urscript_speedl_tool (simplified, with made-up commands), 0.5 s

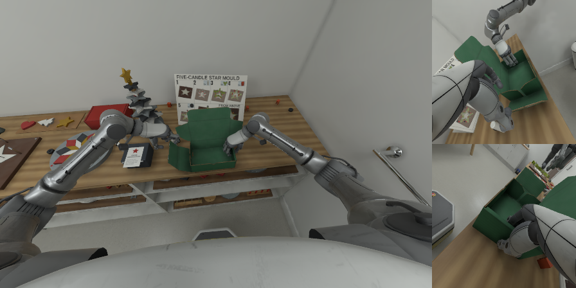R 93 664 429, 0 100 0, -98 0 -18, 3, tips 18 46 133, 25 66 134, 7 65 133, -10 64 130. L -215 539 389, 15 99 6, -93 17 -32, 31, tips 14 -18 123, 17 -82 124, 6 -47 80, -11 -44 71. Base. Head -4 53. Camera 692, 0 80 59, 100 0 0

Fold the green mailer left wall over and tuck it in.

right: speedl(in_tool([0.000, 0.001, 0.000, 0.00, 0.00, 0.00]), a=5)
right: rq_move(255)
right: set_thumb([0.000, 0.000, 0.000])
right: set_index([0.000, 0.000, 0.000])
right: set_middle([0.000, 0.000, 0.000])
right: set_ring([0.000, 0.000, 0.000])
left: speedl(in_tool([-0.011, 0.162, -0.006, -0.12, 0.04, 0.28]), a=5)
left: rq_move(167)
left: set_thumb([-0.002, 0.006, 0.007])
left: set_index([-0.001, -0.008, 0.007])
left: set_middle([0.000, 0.000, 0.000])
left: set_ring([0.000, 0.000, 0.000])
set_base([0.000, 0.000, 0.000])
set_head([0.00, 0.00])
